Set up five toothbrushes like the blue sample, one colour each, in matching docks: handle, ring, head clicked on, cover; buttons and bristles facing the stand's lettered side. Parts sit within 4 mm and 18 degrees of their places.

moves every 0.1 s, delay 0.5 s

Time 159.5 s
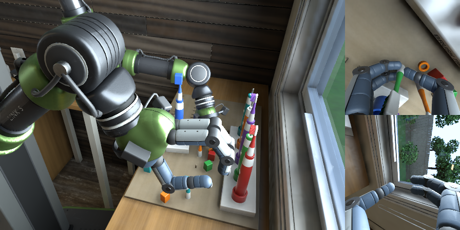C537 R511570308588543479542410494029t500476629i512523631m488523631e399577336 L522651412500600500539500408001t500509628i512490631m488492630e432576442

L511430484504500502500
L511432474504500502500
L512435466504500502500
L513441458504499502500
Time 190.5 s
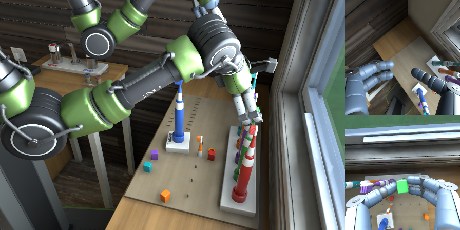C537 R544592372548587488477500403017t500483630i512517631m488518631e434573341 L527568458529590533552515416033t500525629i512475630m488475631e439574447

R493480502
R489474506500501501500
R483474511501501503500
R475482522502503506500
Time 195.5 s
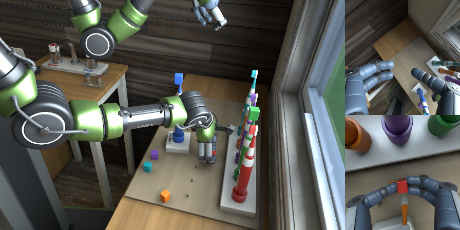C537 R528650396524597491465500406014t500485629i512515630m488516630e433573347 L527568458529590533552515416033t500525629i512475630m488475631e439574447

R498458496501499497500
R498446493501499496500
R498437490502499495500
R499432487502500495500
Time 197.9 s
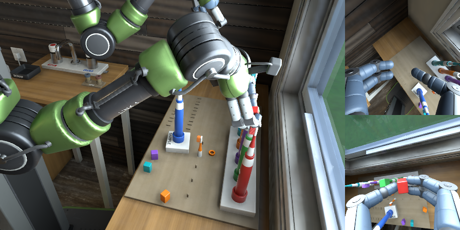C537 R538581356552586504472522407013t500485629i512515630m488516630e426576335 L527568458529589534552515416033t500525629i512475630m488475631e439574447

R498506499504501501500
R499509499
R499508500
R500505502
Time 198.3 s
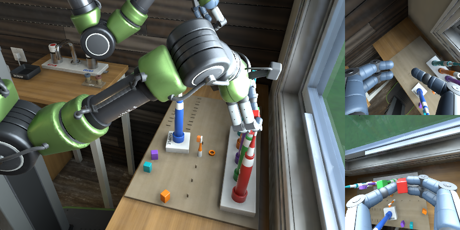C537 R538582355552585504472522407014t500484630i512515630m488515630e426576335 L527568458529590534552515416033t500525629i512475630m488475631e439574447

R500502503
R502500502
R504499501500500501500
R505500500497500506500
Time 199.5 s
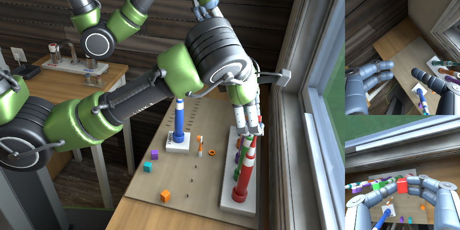C537 R540587356537593499468512406014t500484630i512515630m488515630e435574336 L527568458529589534552515416033t500525629i512475630m488475631e439574447

R498503499
hold
hold
Rt500503499i500498499m500498499
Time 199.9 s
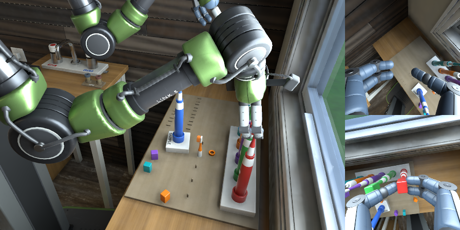C537 R539591356523597491466500406014t500484630i512515630m488515630e441571337 L527568458529589534552515416033t500525629i512475630m488475631e439574447

Rt500501500i500499500m500499500
Rt500498500i500502500m500502500
Rt500497500i500503500m500503500
Rt500496500i500504500m500504500
Rt500495500i500505500m500505500
Ri500503500m500503500
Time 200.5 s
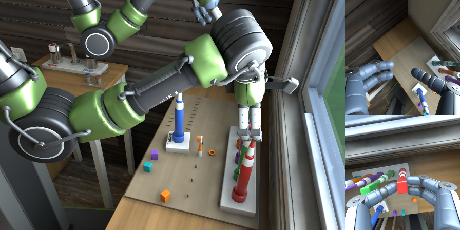C537 R539591356523597490467499406014t500484630i512515630m488515630e441571337 L527568458529590534552515416033t500525629i512475630m488475631e439574447

Ri500502500
hold
hold
R498494500
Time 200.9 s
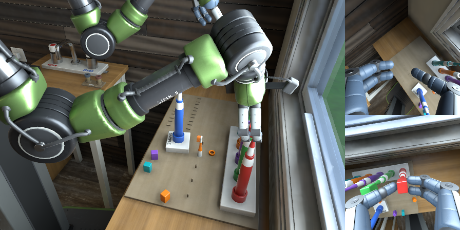C537 R539592356523597490467499406020t500481630i512518631m488518631e441571337 L527568458529589534552515416033t500525629i512475630m488475631e439574447

R497484500
R495473505
R493465512501500501500
R489465525501499502500
R485470541501499504500
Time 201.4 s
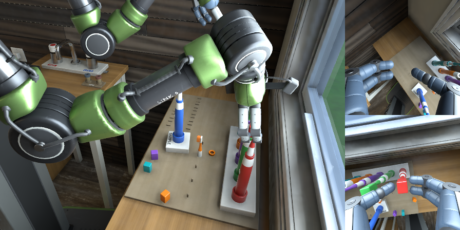C537 R539591356523597490467499406026t500478630i512521631m488521631e441571337 L527568458529589534552515416033t500525629i512475630m488475631e439574447

R482482554502499505500
R480496563502499505500
R480511564502498505500
R481525562502498505500
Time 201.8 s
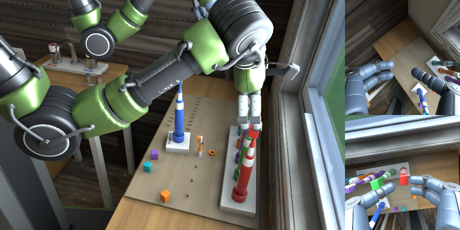C537 R537582359522597491467499406026t500478630i512521631m488521631e444570339 L527568458529589534552515416033t500525629i512475630m488475631e439574447

R484537556502498505500
R486546550502499504500
R489553543502499504500
R492559536502499503500
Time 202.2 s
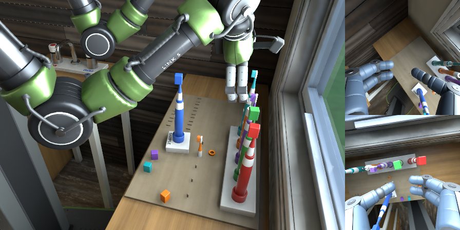C537 R532579378517598493468499405026t500478630i512521631m488521631e445569345 L527568458529589534552515416033t500525629i512475630m488475631e439574447

R494564529502499503500
R496567523502499503500
R499569516502499503500
R501570510503499504500
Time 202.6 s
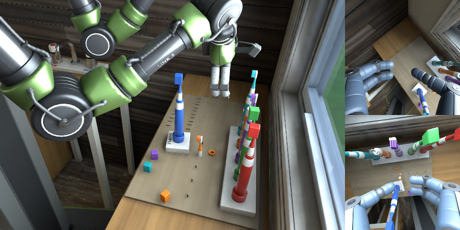C537 R527592395512599495470498405026t500478630i512521631m488521631e442570349 L527568458529589534552515416033t500525629i512475630m488475631e439574447

R503570504503498504500
R505568499503498504500
R505561496502498504500
R504549495502499504500
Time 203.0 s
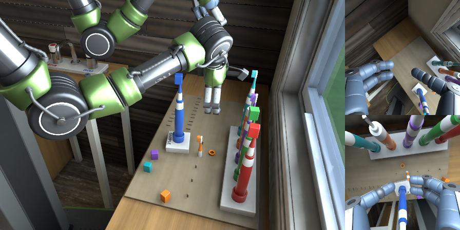C537 R526614404508600496471499404026t500478630i512521631m488521631e440570351 L527568458529590533552515416033t500525629i512475630m488475631e439574447

R502533496502499503500
R500517498
R499507499
hold
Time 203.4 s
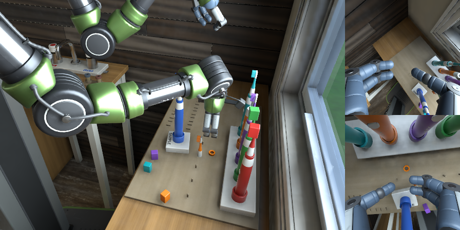C537 R528636405503600499473500404026t500478630i512521631m488521631e444568352 L527568458529589533552515416033t500525629i512475630m488475631e439574447

hold
hold
R499498497500497500500
R499499494500494500500
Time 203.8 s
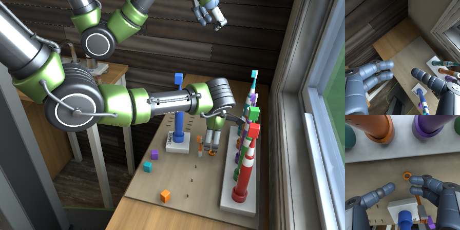C537 R528645404500600500474500404026t500478630i512521631m488521631e447567352 L527568458529590533552515416033t500525629i512475630m488475631e439574447

R499501493500492500500
R499506493500493500500
R499514495
R498520497
R499521499
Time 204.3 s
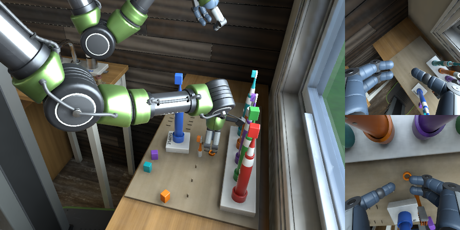C537 R528645404500600500475500403026t500478630i512521631m488521631e448567352 L527568458529590533552515416033t500525629i512475630m488475631e439574447

R498517499
R499510499
hold
hold
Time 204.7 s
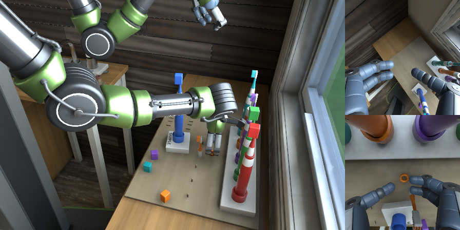C537 R528647402500600500482500402026t500478630i512521631m488521631e450566352 L527568458529590533552515416033t500525629i512475630m488475631e439574447

hold
hold
Rt500504500i500496500m500496500
Rt500505500i500495500m500495500
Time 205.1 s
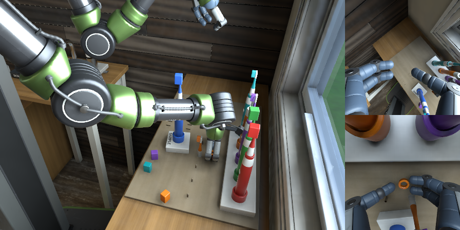C537 R528653402500600500482500402026t500478629i512521631m488521631e451565353 L527568458529590533552515416033t500525629i512475630m488475631e439574447

Ri500495500m500495500
Rt500505500i500495500m500495500
Rt500505500i500495500m500495500
Ri500495500m500495500
Rt500499500i500499500m500495500
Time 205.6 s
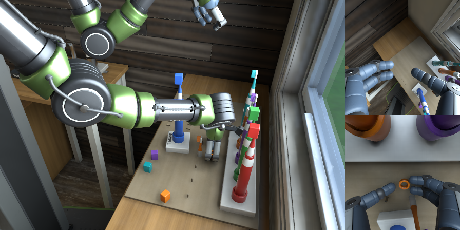C537 R528653402500600501482501402023t500479629i512519631m488519631e451565353 L527568458529590533552515416033t500525629i512475630m488475631e439574447

Rt500502499i500499499m500499499
Rt500504498i500498498m500499498
hold
R498500499i500497499m500498499
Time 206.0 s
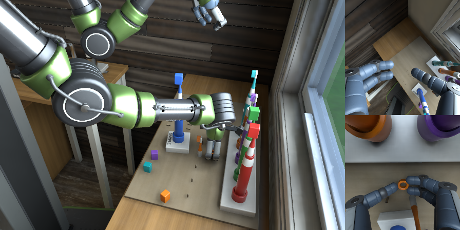C537 R529653402500600501482501402013t500484629i512514631m488514631e451564353 L527568458529590533552515416033t500525629i512475630m488475631e439574447

R497492499
R497482499
R496466501
R495452503500502500500
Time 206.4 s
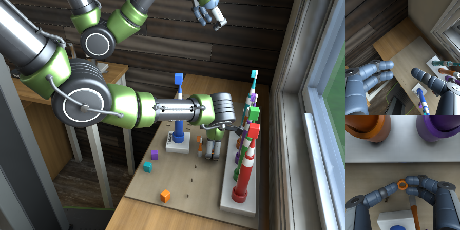C537 R529653402500600501482501402013t500484629i512514631m488513631e451564353 L527568458529590533552515416033t500525629i512475630m488475631e439574447

R493441506500503500500
R492434508500505500500
R491431509500507500500
R492430509499509500500
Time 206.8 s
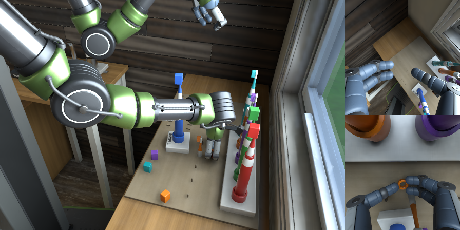C537 R528650402500600500482500402012t500485629i512514631m488513631e449566352 L527568458529590533552515416033t500525629i512475630m488475631e439574447

R495430510499512500500
R499431510500514500500
R507434509500517500500
R516441507500520501500i500496497
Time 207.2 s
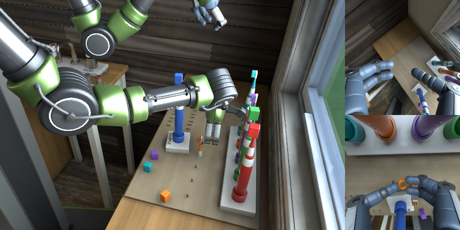C537 R526631404500600500479501402011t500485629i512514631m488513631e443569351 L527568458529590533552515416033t500525629i512475630m488475631e439574447

R527453503500522501500
R537466499500524500500
R545482494500524500500
R549495490500524500500
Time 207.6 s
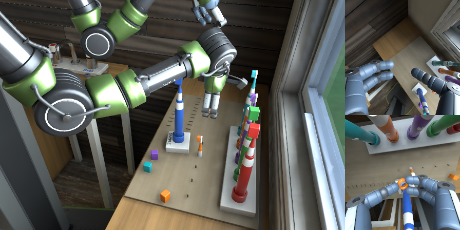C537 R525609407501600500466500406011t500485629i512514631m488513631e443568353 L527568458529590533552515416033t500525629i512475630m488475631e439574447

R547508488500524500500
R542515488500523499500
R530518491500519499500
R518517494500514499500
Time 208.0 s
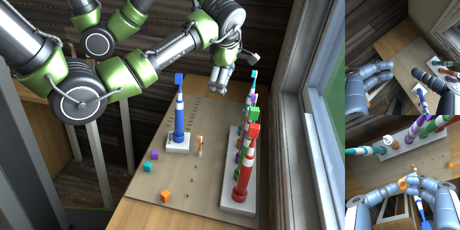C537 R534595409500600500444500417011t500485629i512514631m488513631e452563357 L527568458529590533552515416033t500525629i512475630m488475631e439574447

R507512497500509499500t500501500m500498498
R502506498
hold
hold
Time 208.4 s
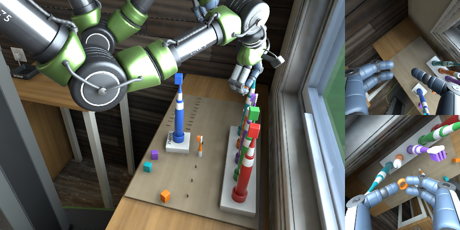C537 R549597405499600500424499435011t500485629i512514631m488513631e460558358 L527568458529590533552515416033t500525629i512475630m488475631e439574447

hold
R498500499498500502500
R498500498497500504500
R498499498495500505500
